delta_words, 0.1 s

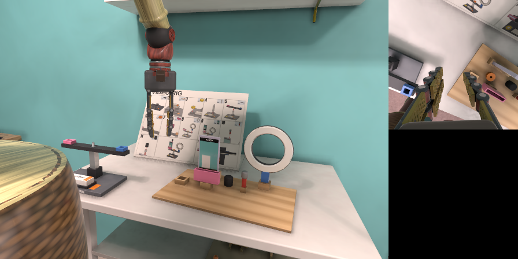R -101 179 789, 0 100 0, 98 0 18, 40. Camera 1142, 1 22 98, 100 -3 0

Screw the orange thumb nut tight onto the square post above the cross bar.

R right 33 down 20 near 4 cw 10
